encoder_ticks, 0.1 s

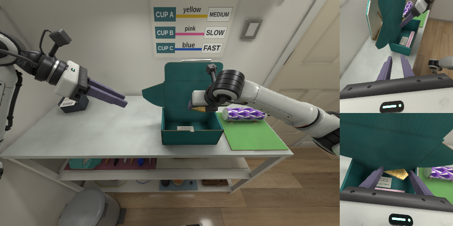R joints 70 42 -65 118 -135 95 68, 551 -180 154, 61 -5 -79, -7 -100 0, 89. L joints 55 39 -21 108 -94 97 -14, 494 141 254, 27 -62 -73, -91 -41 0, 30. Torso joints 304. Base. Head -4 43. Camera 153 -6 499, 73 -6 -68, -8 -100 0
2846,2524,1310,3386,513,3126,2824,89,2678,2491,1809,3281,978,3155,1884,30,304,0,0,2048,1998,2536

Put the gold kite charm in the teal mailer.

2809,2523,1294,3354,495,3082,2817,86,2677,2492,1809,3280,978,3155,1884,30,304,0,0,2048,1997,2535
